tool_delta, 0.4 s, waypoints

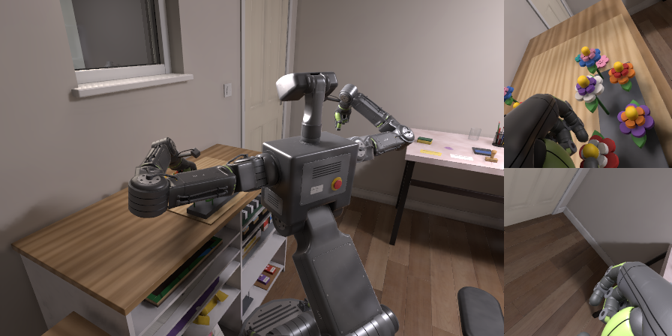R 430 401 1427, 0 100 0, 17 0 99, 19, tips 17 23 106, 17 71 108, 6 43 74, -10 40 66, -21 39 60. L -224 518 1014, 14 99 -1, -21 2 -98, 9, tips 18 -30 106, 18 -64 107, 6 -43 74, -10 -40 65, -22 -40 58. Base. Camera 637, 0 40 92, 100 -1 0

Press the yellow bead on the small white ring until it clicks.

R500500500500500500499t499500501i500500500m500500499r500500500l500500500 L503499489500500500499t500501501i500501500m500500500r500500500l501501501 B500500500
